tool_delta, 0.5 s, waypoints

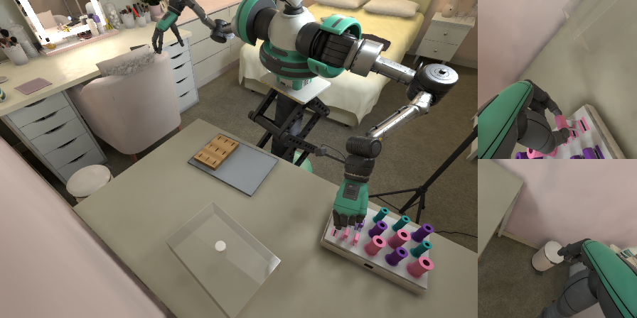R -316 413 1091, 0 100 0, -78 0 -63, 96, tips 15 -12 123, 21 106 124, 4 106 125, -13 107 122, -28 104 102. L 280 605 323, 19 97 -11, 51 0 86, 10, tips 15 -29 124, 15 -63 125, 6 -45 63, -10 -42 56, -22 -42 51. Base. Camera 719, -1 73 69, 100 2 0

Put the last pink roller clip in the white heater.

R500500500 L503500513501504497490t501486496i502513496m500500500r500500500l500500500 B500500500
